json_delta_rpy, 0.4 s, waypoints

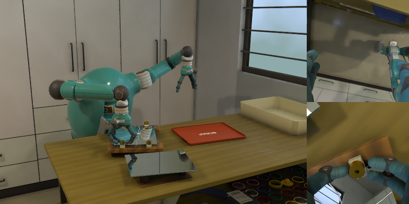R 589 -241 63, 1 -1 -100, -82 -57 0, 29, tips 0 -24 129, 12 23 131, -12 22 131. L 270 450 170, -1 0 -100, 0 -100 0, 126, tips 0 75 145, 12 -74 147, -12 -74 147. Base. Camera 1816 -1011 640, -76 59 -26, 61 79 0

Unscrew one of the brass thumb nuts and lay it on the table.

{"right": {"position": {"x": 0.0, "y": 0.4, "z": 0.5}, "rotation": {"roll": 0.5, "pitch": 0.2, "yaw": -51.6}, "thumb": {"thumb_x": 0.0, "thumb_y": -0.8, "thumb_z": 0.0}, "index": {"index_x": 0.0, "index_y": 0.1, "index_z": -0.1}, "middle": {"middle_x": 0.0, "middle_y": 0.1, "middle_z": -0.1}}, "left": {"position": {"x": -0.2, "y": -0.2, "z": 0.5}, "rotation": {"roll": -0.2, "pitch": -0.4, "yaw": 0.0}}, "base": {"forward": 0.1, "left": 0.3, "turn_left": 0.0}}
